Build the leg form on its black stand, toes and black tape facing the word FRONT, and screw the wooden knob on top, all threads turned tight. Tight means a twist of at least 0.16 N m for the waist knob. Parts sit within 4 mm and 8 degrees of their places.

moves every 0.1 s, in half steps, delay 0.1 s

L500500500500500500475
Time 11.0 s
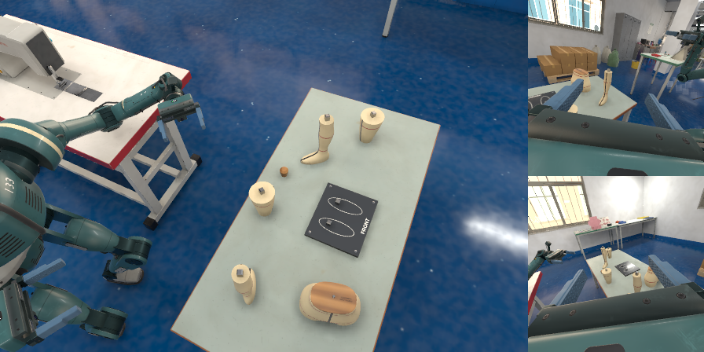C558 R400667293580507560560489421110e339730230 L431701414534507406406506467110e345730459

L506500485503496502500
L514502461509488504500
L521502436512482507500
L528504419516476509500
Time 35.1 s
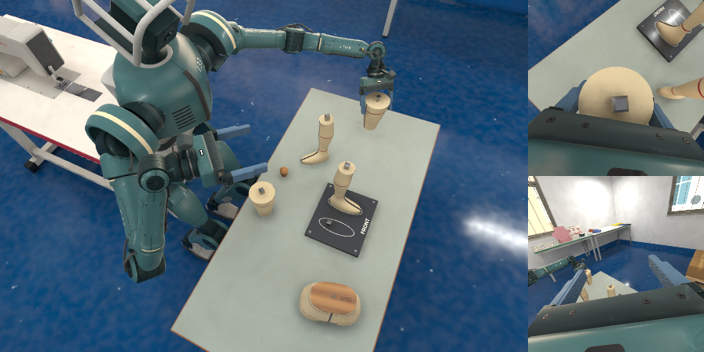C558 R494644359594507534534489407110e418706317 L595747475509584447401500484090e516692516

R499458502e499458502 L500458500e500458500
R500460500e499460502 L500458500e500458500
R500464500e496464502 L499462502e500460500
R500472500e492472507 L500470500e500464497
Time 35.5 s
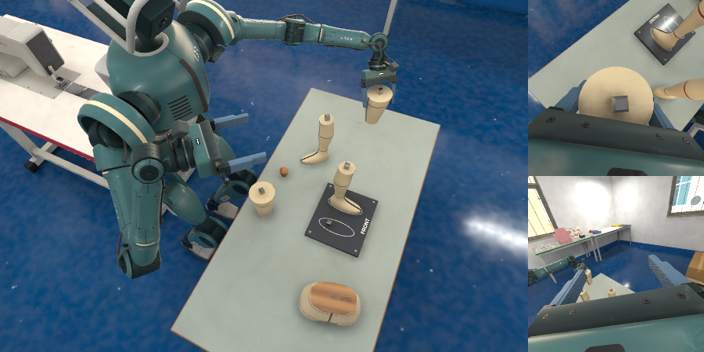C558 R494635359594507534534489407110e418697317 L595738475509584447401500484090e516683516

R500486500e494486505 L500484500e501480496
R500496500 Le498494499
hold
hold
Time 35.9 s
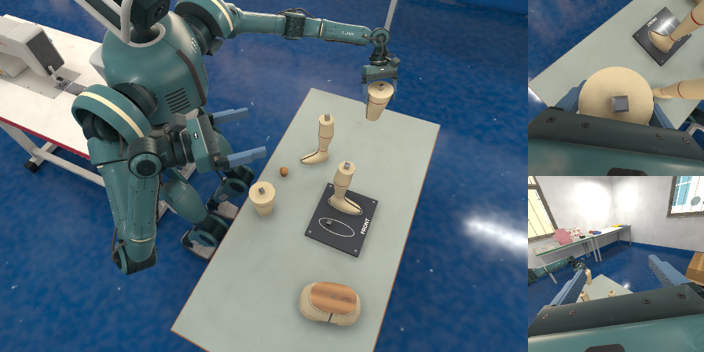C558 R494633359594507534534489407110e417695318 L595736475509584447401500484090e516681516

hold
L494482485500490500500
L485468466500478500500
L476456455500470500500
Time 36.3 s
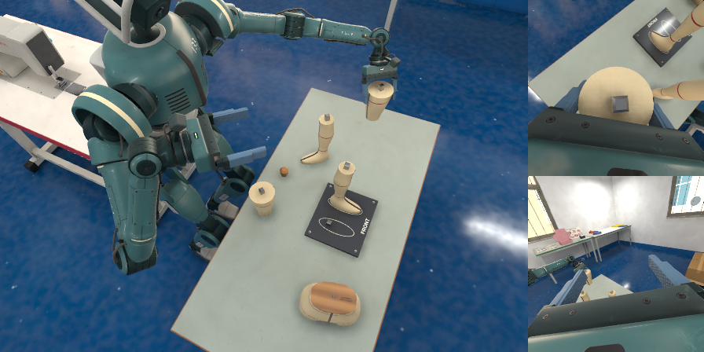C558 R494633359594507534534489407110e417695318 L594733473511584448402500479090e514681520

L474452451500468500500
L472448447499466502500
L472446444497464500500
L474448445498462499500
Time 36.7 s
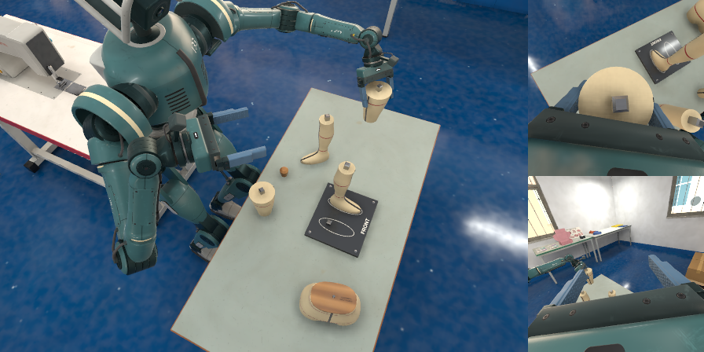C558 R494633359594507534534489407110e417695318 L589723462524585452410500456090e510678527

L474450445500462500500
L474450445499462502500
L474450448499462502500
L474454448499462502500
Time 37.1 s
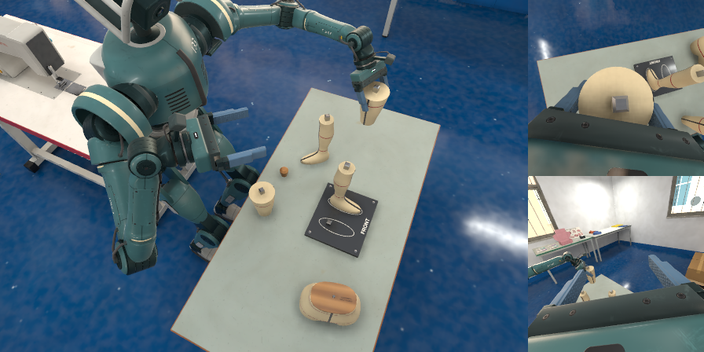C558 R494633359594507534534489407110e417695318 L583713451536584461426501433090e512677526

L474456451499462502500
L474456451500462500500
L476458452500462500500
L476462452500462500500
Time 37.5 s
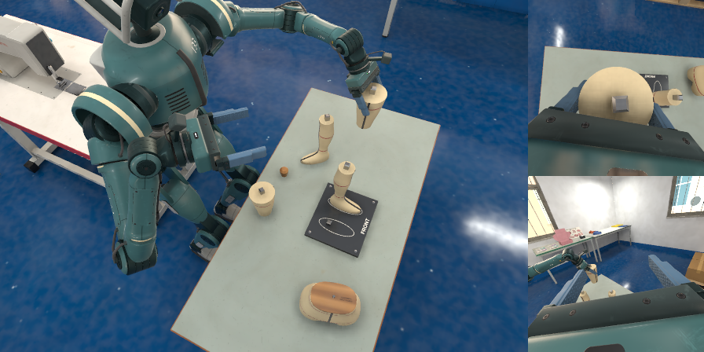C558 R494633359594507534534489407110e417695318 L578704440546584472447501415090e517678517

L475464454500462500500
L476466455500462500500
L478466456497462500500
L478472459499464502500e523484432
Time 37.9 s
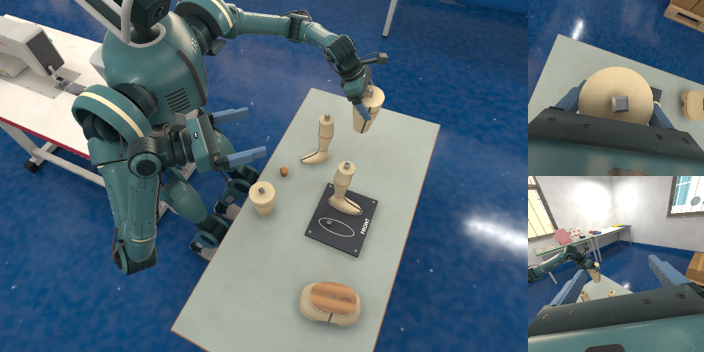C558 R494633359594507534534489407110e417695317 L573696430552584486473501404090e523678503

L478474459500464500500e524472435
L479476462500462500500e521466436
L480480463500462500500e517466438
L481484466500462500500e513466440
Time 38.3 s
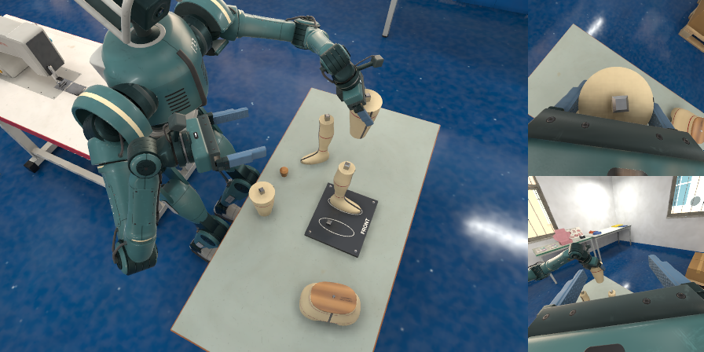C558 R494633359594507534534489407110e417695317 L569691422554584501501500400090e527671489

L481488468500464500500e509468442
L483492470500464500500e506468442
L486496472500464500500e503468442
L486500472500462500500e499472444
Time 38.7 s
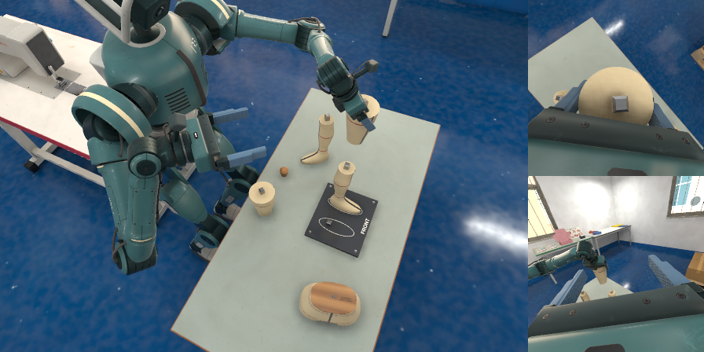C558 R494633359594507534534489407110e417695317 L565689415552584516528501404090e528665477

L486502472500462500500e497468448
L484504471500464500500e496460449
L486504472500464500500e493460450
L486508472498464499500e490466450
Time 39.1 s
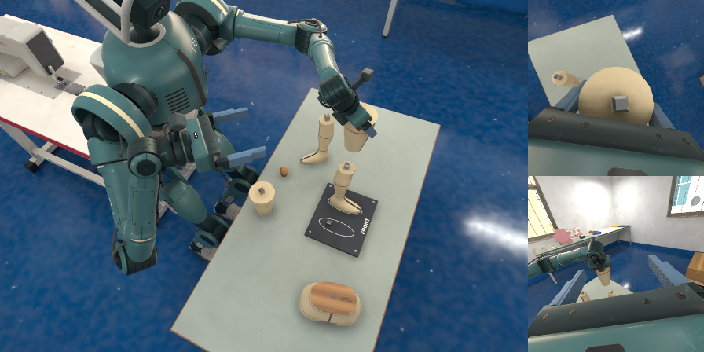C558 R494633359594507534534489407110e417695318 L562690409546584529553501415090e528657465

L485512474498464499500e487472450
L487516478500470500500e486486452
L489520482499476502500e488494463
L494530488499486502500e492496477
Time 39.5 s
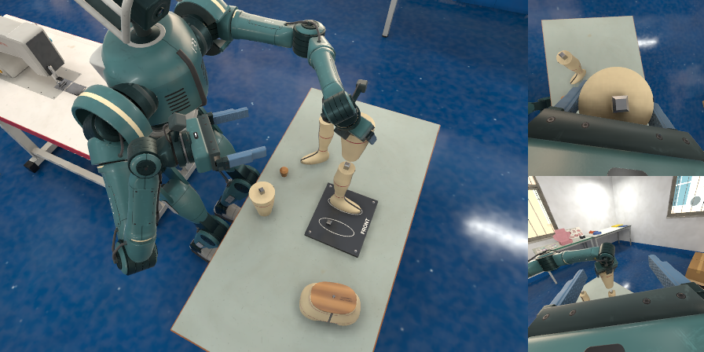C558 R494633359594507534534489407110e417695317 L559693404537584540572501431090e525654456

L498532493500494500500e496500489
L498522499e500498497
hold
L500498500498500499500
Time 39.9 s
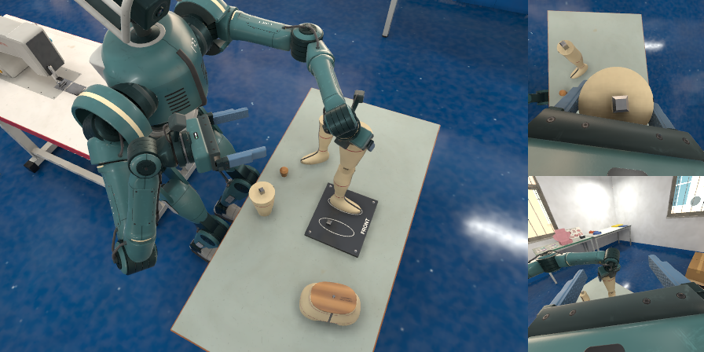C558 R494633359594507534534489407110e417695317 L559699403535584541575501434090e524653454

hold
hold
hold
L500504500
L499508502502498501500
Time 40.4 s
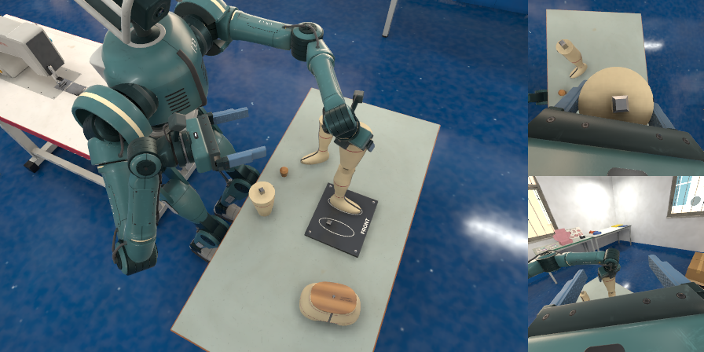C558 R494633359594507534534489407110e417695317 L559699403536584541575500434090e524653455

L499510502e499494494
L498510499e499490494
L500508497e500490497
L498510499e500494500
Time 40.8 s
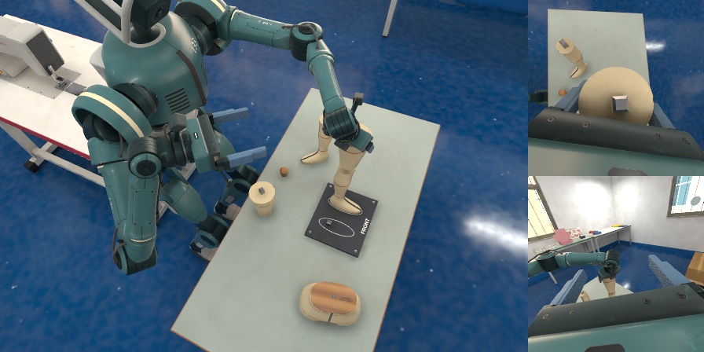C558 R494633359594507534534489407110e417695318 L559701403535584542576501435090e524652454

L500510500e502494501
L500510500e502496501
L500508500e497492500
L498508499e498490499
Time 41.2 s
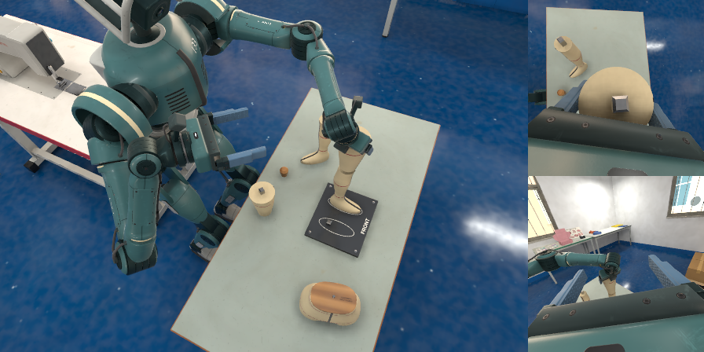C558 R494633359594507534534489407110e417695317 L559704403535584542576501435090e524651454

L498510499e498494499
L500510500e500498497
L500510500e499498502
L500510500
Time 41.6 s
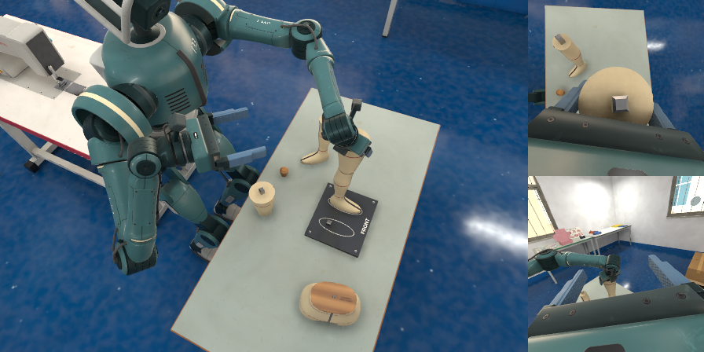C558 R494633359594507534534489407110e417695318 L559706403535584542576501435090e524650453

L500506500
hold
R500500500
hold
L500500500
hold
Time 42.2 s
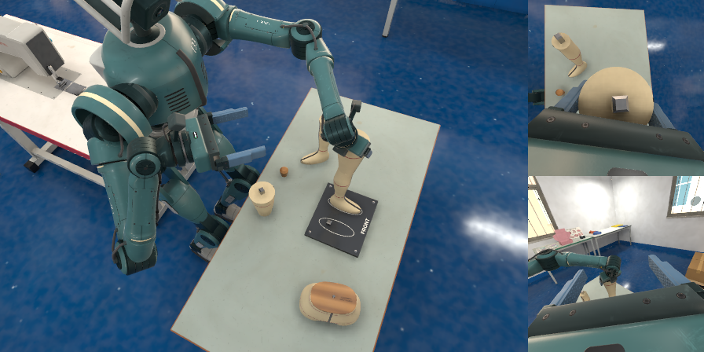C558 R494632359594507534534489407110e417695317 L559707403535584542576501435090e524650453

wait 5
L500498500
hold
L500500500500500500520
hold
hold
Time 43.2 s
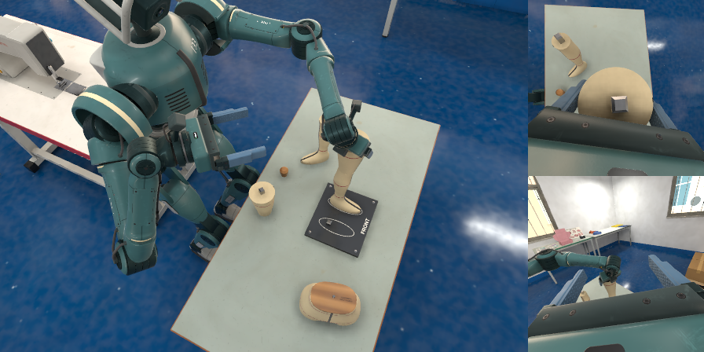C558 R494632359594507534534489407110e417695317 L559706403535584542576501435104e524650453

hold
L497494498
L488476486
L479456474500502500500e488464479
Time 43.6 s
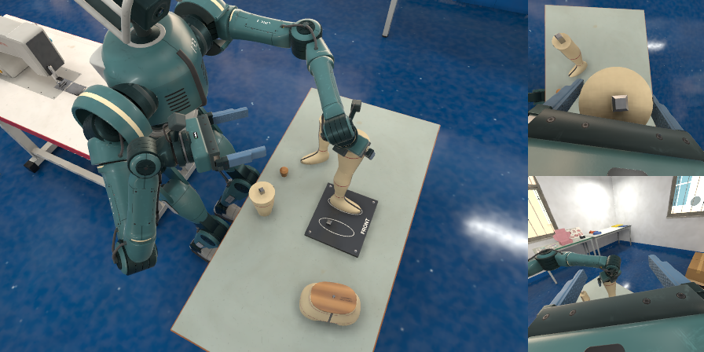C558 R494632359594507534534489407110e417695317 L558705402535584542576501435110e524649453

L476446472e484446478
L478446479500506500500e486444485
L486458492500516500500
L493468502500528500500
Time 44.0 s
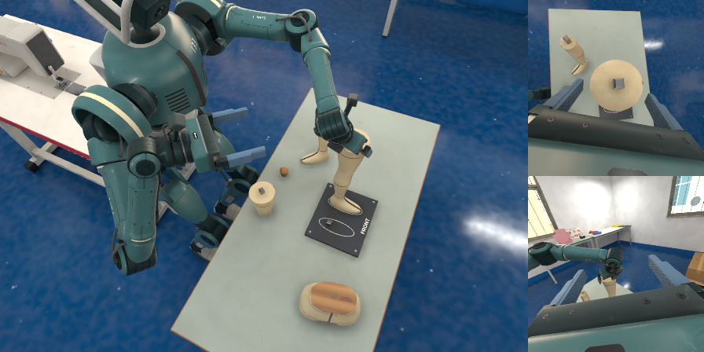C558 R494632359594507534534489407110e417695317 L553694398538584539572501430110e521639450

L500476510502534501500
L502480514500536503500
L501484516499538502500
L502486517500538500500
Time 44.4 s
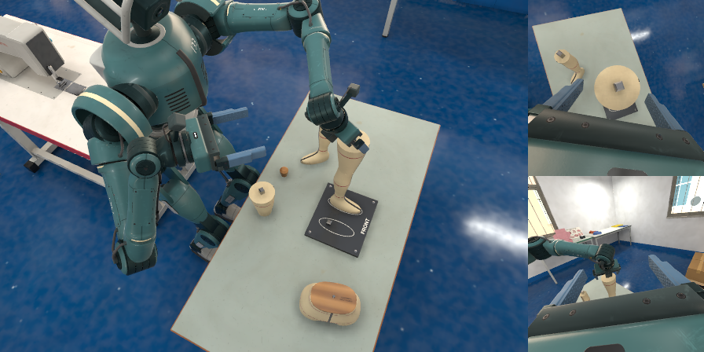C558 R494632359594507534534489407110e417695317 L554690400546584528551501414110e524634460

L503488520502538501500
L503488520502538501500
L503490520500538500500
L501490518500538500475
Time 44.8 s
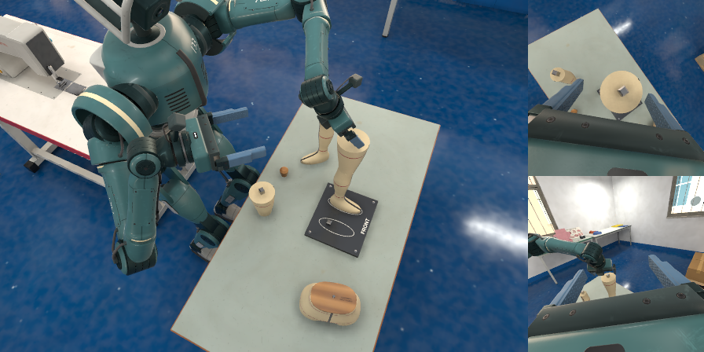C558 R494632359594507534534489407110e417695317 L554687405552584515524502403110e526632471

L504490518502538501500
L504492518500538503500
L503492520500540503500
L502492521500540500500
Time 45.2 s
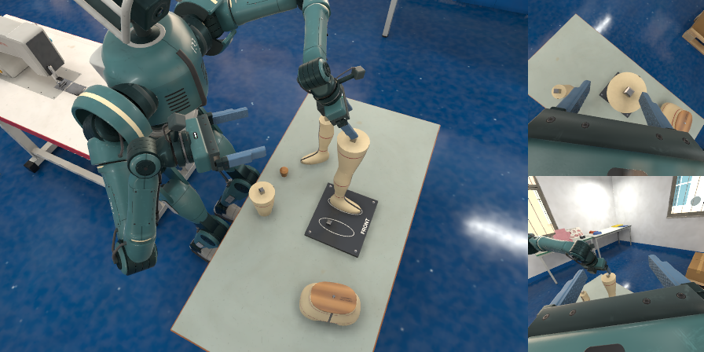C558 R494632359594507534534489407110e417695317 L555685409553585500496503400085e527632484

L502492521500538500500
L503494520500538500500e494498558
L503494520502538501500
L500496523502538501500
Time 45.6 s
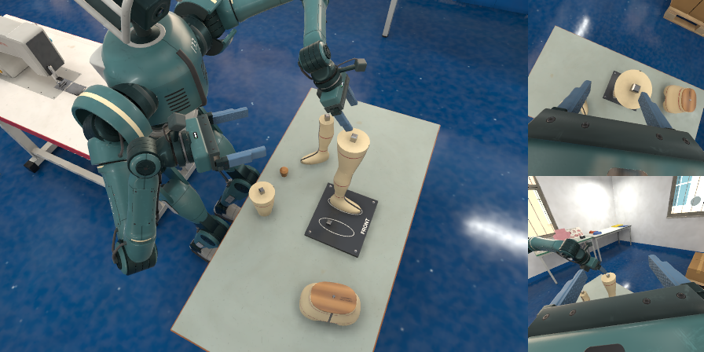C558 R494632359594507534534489407110e417695317 L555684413551585485467503406085e526632496

L500496523502538501500
L500498523500538500500
L500498523500538500500
L499500524500538500500
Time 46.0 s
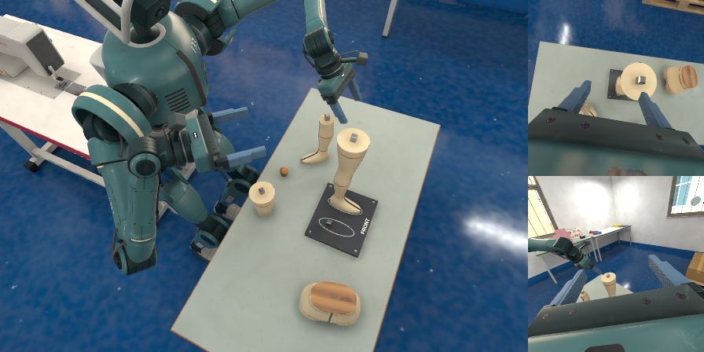C558 R494632359594507534534489407110e417695317 L555683418544585472442503418085e524635508

L500500527502538501500
L500502527503540500500
L500504527501540498500
L498506529500538500500
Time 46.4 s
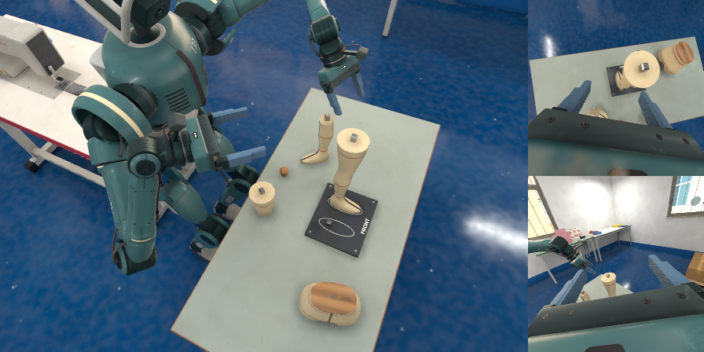C558 R494632359594507534534489407110e417695317 L555684423535585461421504438085e520638518

L497506530500538500500
L499508532500540500500
L499512534503540500500
L498516536503538500500
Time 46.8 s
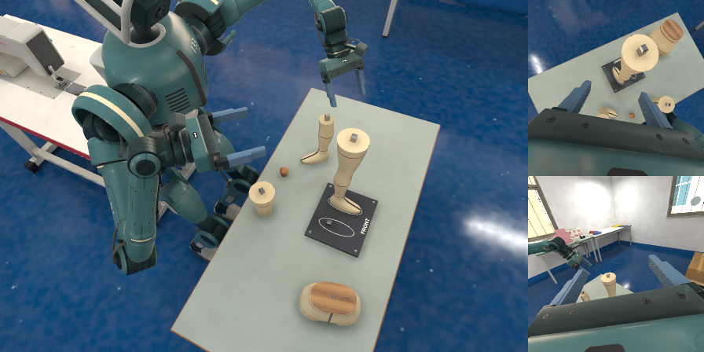C558 R494632359594507534534489407110e417695317 L554685430522586454407504463085e516642526

L498520536500538500500
L498522539500538500500
L498526543501540498500e482508524
L497532548501540498500
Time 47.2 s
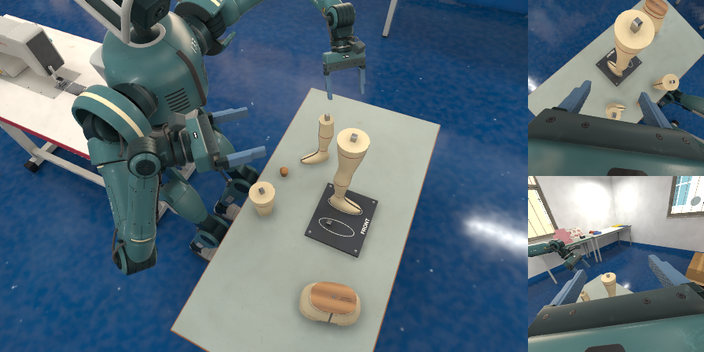C558 R494632359594507534534489407110e417695317 L553690438508586450401504491085e512645532

L498540553500540500500
L497550558500538500500
L497560560501538498500
L496568562501538498500
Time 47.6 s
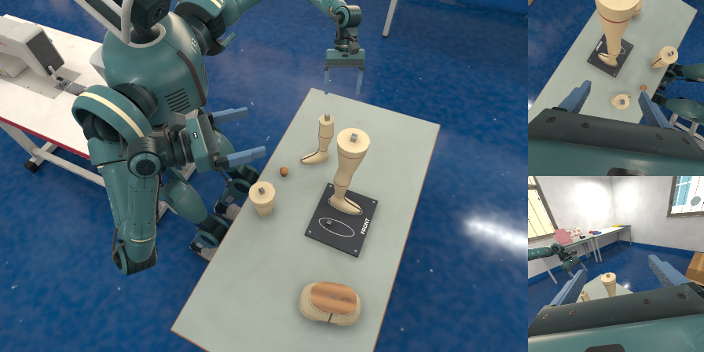C558 R494632359594507534534489407110e417695317 L553700450494586449402505519085e508649537

L495572564501538498500
L496570559501536498500
L494570551501534498500
L493562532500526500500
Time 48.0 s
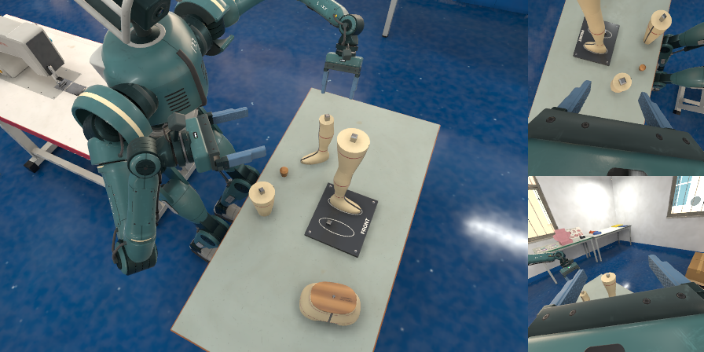C558 R494632359594507534534489407110e417695317 L552715463482586452411506544085e507653538

L492552511500514500500
L492538497500506500500
L496518495
hold
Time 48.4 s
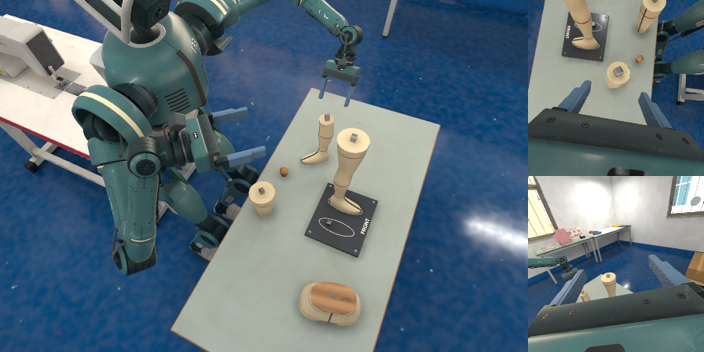C558 R494632359594507534534489407110e417695317 L550724464478586454414505551085e508655537

L500500500
hold
L498506496
L492526484503500500500
L484550471
L480568463e522514474
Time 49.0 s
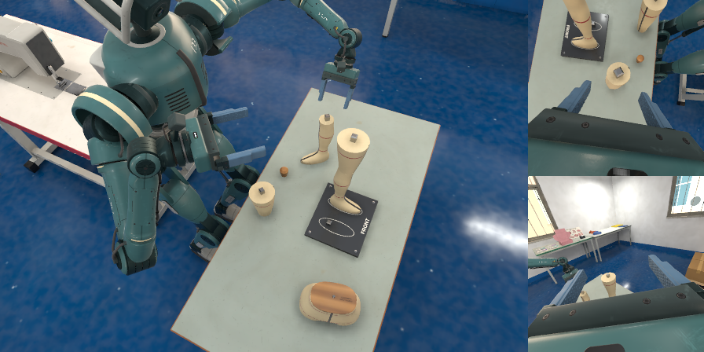C558 R494632359594507534534489407110e417695317 L549727461478586455414505551085e509657535

L480576460
L483568462
L486556469
L491540478
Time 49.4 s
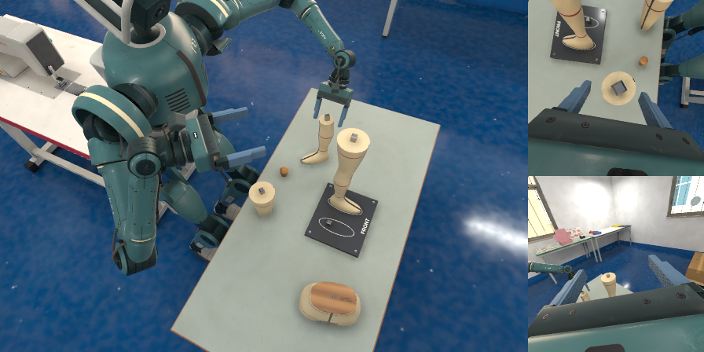C558 R494632359594507534534489407110e417695317 L545742453478586455414505551085e514661529

L494526488
L496512495
L498504499
hold
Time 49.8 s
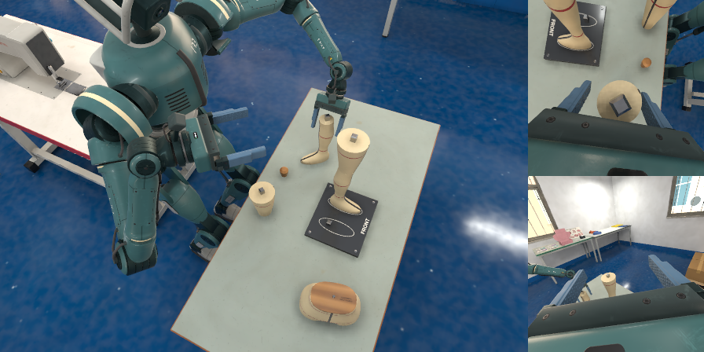C558 R494632359594507534534489407110e417695317 L544747451478586455414505551085e515663528

L500500500500500500460
L500500500500500500460
L500500500500500500460
L500500500500500500460
L500500500500500500460
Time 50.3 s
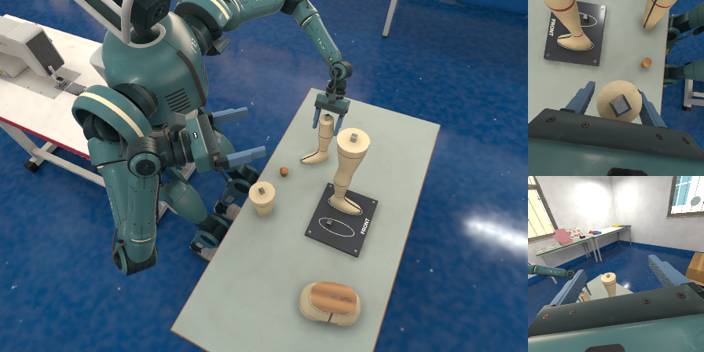C558 R494632359594507534534489407110e417695317 L544747451478586455414505551063e515663528

L500500500500500500460
L500500500500500500490
L500500500500500500490
L500500500500500500490
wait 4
L500474497500498500500
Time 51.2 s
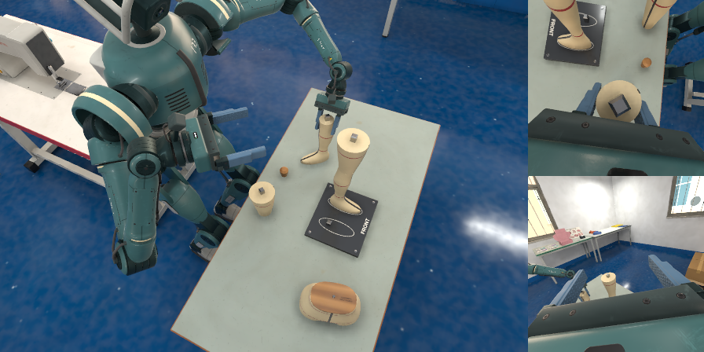C558 R494632359594507534534489407110e417695317 L544747451478586455414505551052e515663528

L499448494500494500500
L498440483500486500500
L492446471500476500500
L490456463500468500500
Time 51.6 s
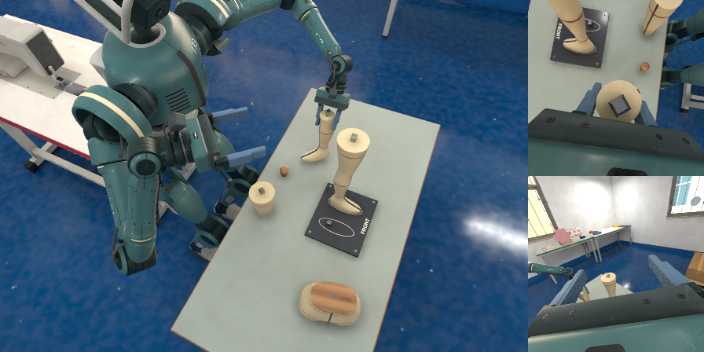C558 R494632359594507534534489407110e417695317 L543738449482587454410505544052e513659531

L490464457497464500500
L490470457497462500500e503480500
L490474457500460500500e506480495
L487476458500460500500
